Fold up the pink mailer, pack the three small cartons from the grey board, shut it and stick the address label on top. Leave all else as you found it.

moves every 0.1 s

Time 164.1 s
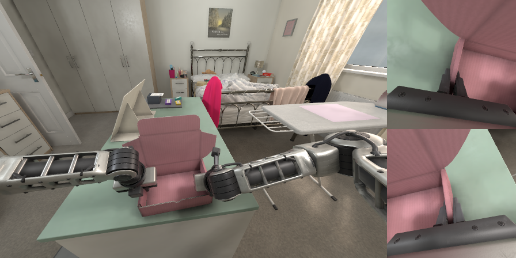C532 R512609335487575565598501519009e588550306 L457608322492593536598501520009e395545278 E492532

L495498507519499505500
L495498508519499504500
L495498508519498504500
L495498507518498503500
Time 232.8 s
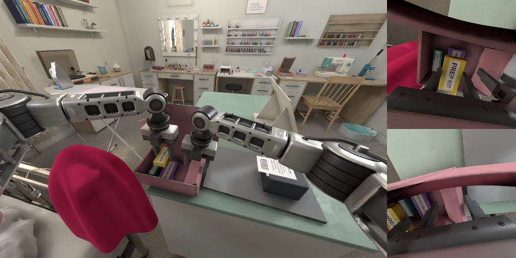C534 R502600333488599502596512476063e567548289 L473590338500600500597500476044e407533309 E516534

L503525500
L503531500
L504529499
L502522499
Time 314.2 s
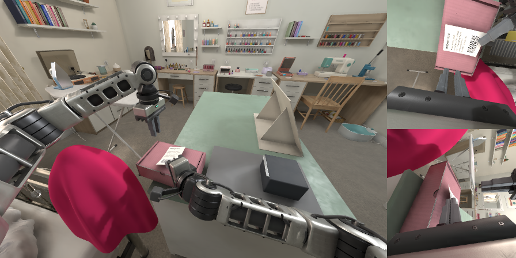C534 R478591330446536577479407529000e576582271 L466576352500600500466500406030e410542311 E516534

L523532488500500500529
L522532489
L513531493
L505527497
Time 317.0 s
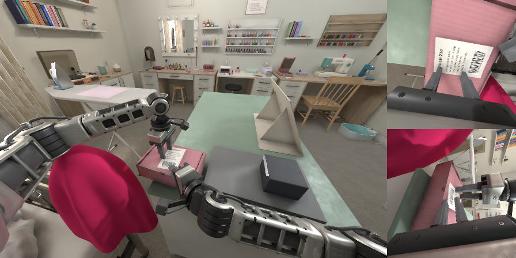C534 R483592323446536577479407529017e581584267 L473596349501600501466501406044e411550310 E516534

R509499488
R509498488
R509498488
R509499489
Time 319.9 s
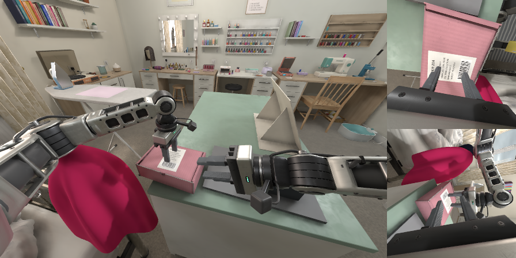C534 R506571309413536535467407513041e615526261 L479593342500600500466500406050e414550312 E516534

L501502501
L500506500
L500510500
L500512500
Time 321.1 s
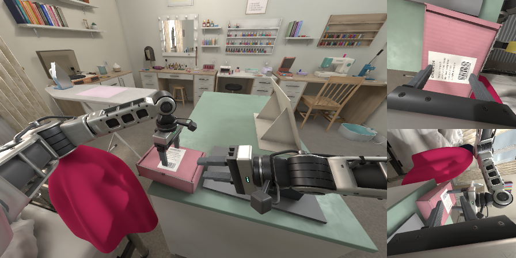C534 R506571309413536535467407513041e615526261 L479593342500600500466500406087e415550312 E516534

L499510500
L499511500
L500509500
L500506500
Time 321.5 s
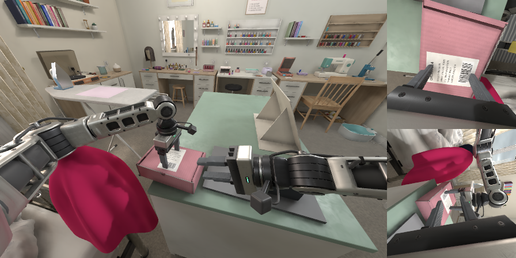C534 R506571309413536535467407513041e615526261 L479596343501600501466501406087e414551312 E516534

hold
hold
L500483499
L498462501
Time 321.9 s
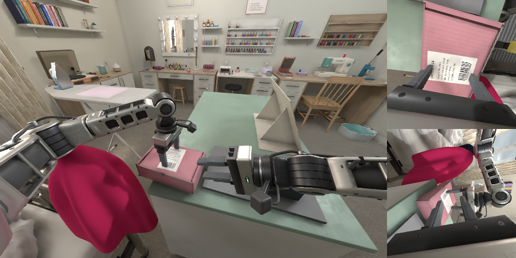C534 R506571309413536535467407513041e615526261 L479591342500600501466501406087e414550311 E516534

L489457507
L478467512
L472473516e486478495
L471474517e487477495
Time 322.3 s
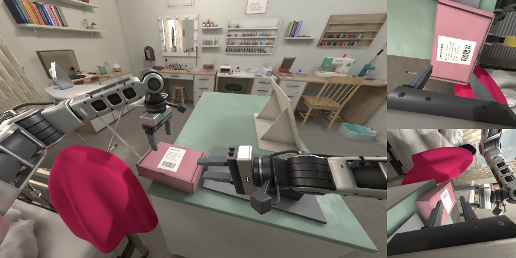C534 R506571309413536535467407513041e615526261 L470577348500600500466500406087e411542311 E516534

L471474516e488481494
L472474515e490481495
L472474516e493482495
L474476515e495483496
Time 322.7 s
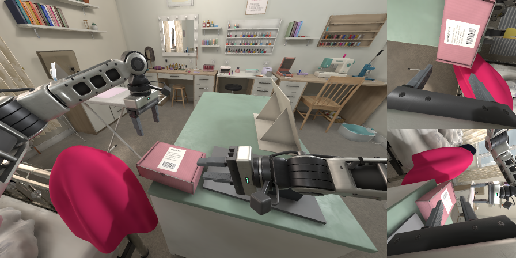C534 R506571309413536535467407513041e615527261 L457566354500600500466500406087e406534309 E516534

L483485509
hold
hold
hold
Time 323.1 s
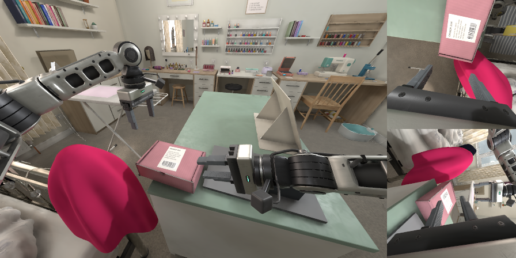C534 R506570309413536535467407513041e615525261 L455563356500600500466500406087e405530308 E516534

hold
hold
hold
hold
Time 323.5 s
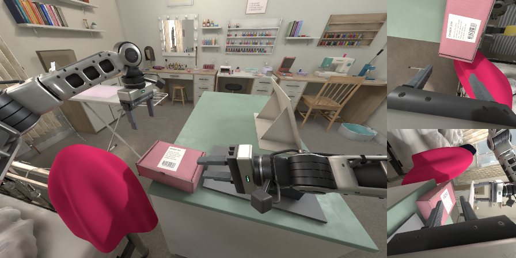C534 R506570309413536535467407513041e615526261 L455563356500600500466500406087e405530308 E516534

hold
hold
hold
hold
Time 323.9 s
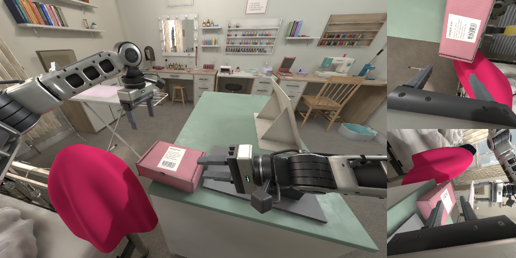C534 R506570309413536535467407513041e615526261 L455563356500600500466500406087e405530308 E516534

done
